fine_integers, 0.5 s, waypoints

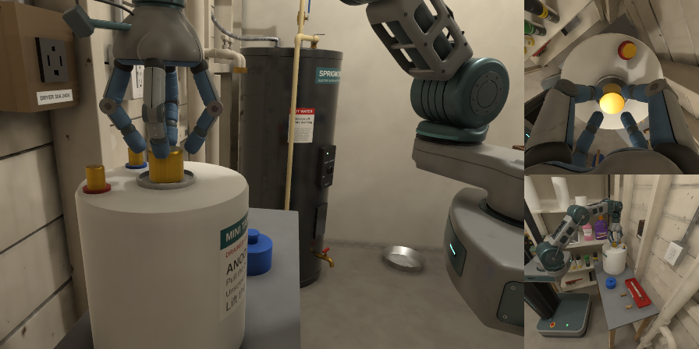R 550 223 305, 0 0 -100, 48 -88 0, 49, tips 0 -32 156, 34 0 157, 0 36 158, -34 0 157. Camera 262 591 399, 36 -89 -29, -92 -39 4
54984,22292,30469,30412,7741,-47,4872,0,-3180,15574,3389,0,15688,0,3592,15766,-3364,0,15713

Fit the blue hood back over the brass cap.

53792,13320,33393,30748,6367,9,5647,0,-3721,15680,3654,0,15690,0,3803,15769,-3693,0,15719
